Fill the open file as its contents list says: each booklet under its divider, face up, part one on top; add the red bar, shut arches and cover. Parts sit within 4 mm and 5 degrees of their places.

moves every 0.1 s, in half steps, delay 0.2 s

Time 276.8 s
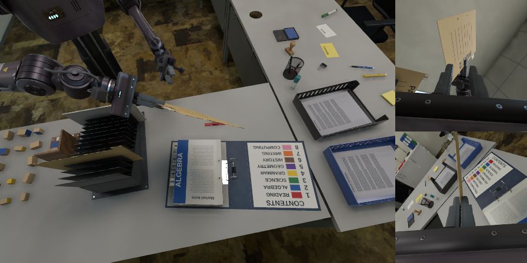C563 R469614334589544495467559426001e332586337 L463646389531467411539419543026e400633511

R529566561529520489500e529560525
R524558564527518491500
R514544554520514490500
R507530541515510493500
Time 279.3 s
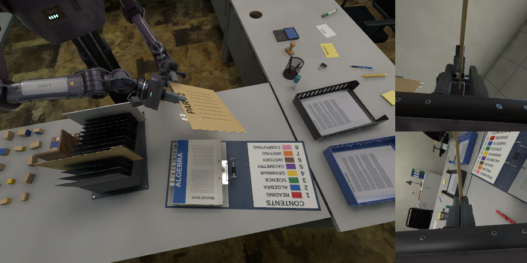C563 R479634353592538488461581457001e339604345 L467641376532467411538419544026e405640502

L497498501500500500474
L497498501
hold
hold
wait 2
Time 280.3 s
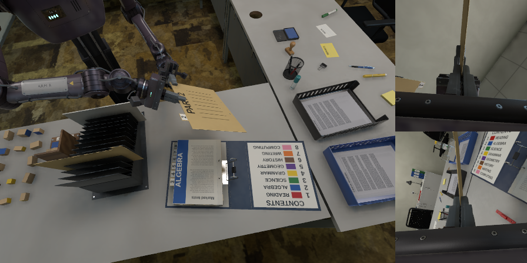C563 R479634353592538488461581457001e339604345 L467641376532468411539419543001e405640502

R497498501500500500521
hold
hold
hold
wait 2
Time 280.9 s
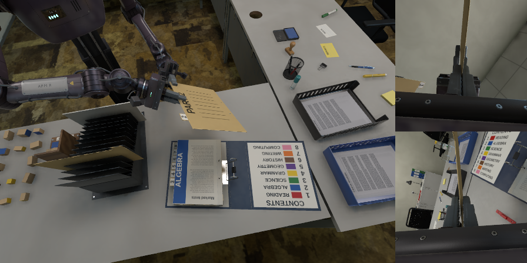C563 R479634353592538488461581457022e339604346 L467641376532468411539419543001e405640502

R496498501 L497498501
R487492500 L504500501
R475486498 L509504503
R464480493 L516508504
R460476494e467488486 L517514500501502498500
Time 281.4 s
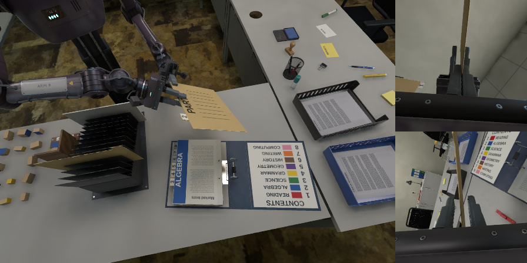C563 R476633353592538488461581457022e337604345 L469642376532468411539419544001e406640502

R468480495e472488488 L506530483506506494500
R480488497e483494494 L492548463513512488500
R489494500e492498497 L482564443517518483500
L479576433520520480500
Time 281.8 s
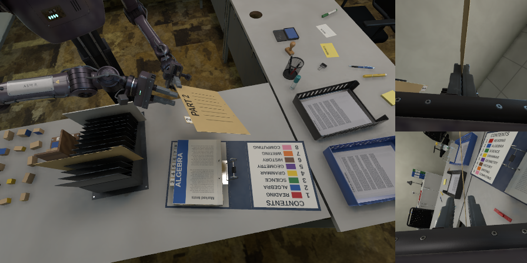C563 R470630351592538488461581457022e331602342 L470647374528470409538416539001e412641499

L478582432523520478500
L478582432525520479500
L475582434522520480500
L474582435521520482500
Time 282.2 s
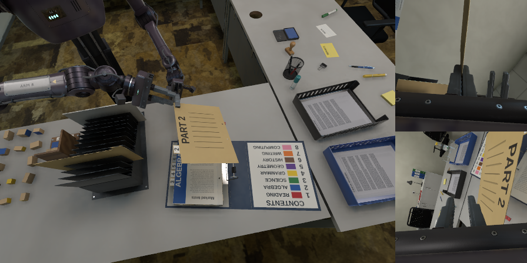C563 R470629351592538488461581457022e331602342 L467664359510482402529406520001e428643489

L470582442518516485500
L469578451513510488500
L471562464507506492500
L477540477
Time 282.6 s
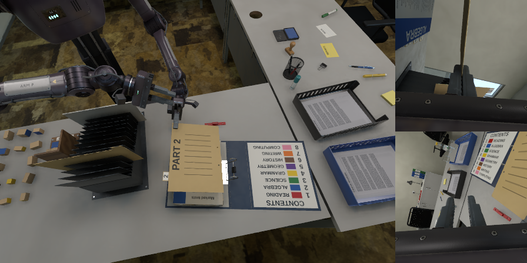C563 R470629351592538488461581457022e331602342 L461683345496496400519402503001e437644474

L484520490
L492504497
R497498501
hold
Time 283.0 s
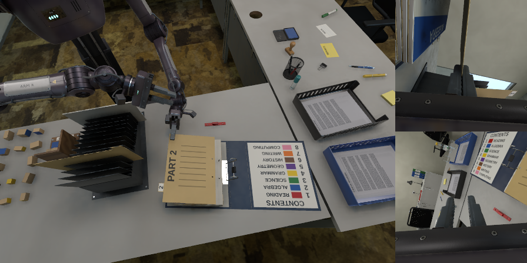C563 R470629351592538488461581457022e331602342 L457691340494499400517401500001e437644468

hold
hold
L499498502
R497500501
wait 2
